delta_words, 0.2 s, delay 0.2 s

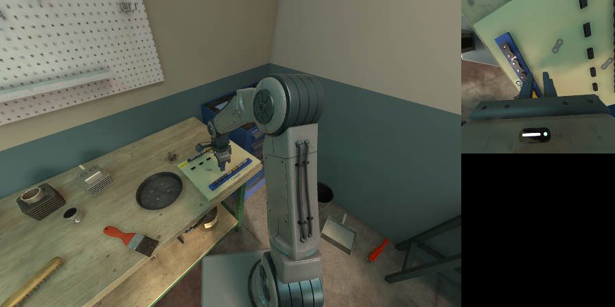R -43 579 508, 0 100 0, -40 0 92, 18. Base. Camera 643, 0 70 72, 100 0 0

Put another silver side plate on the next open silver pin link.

R left 56 down 10 away 20 cw 28 open 1 B500500500
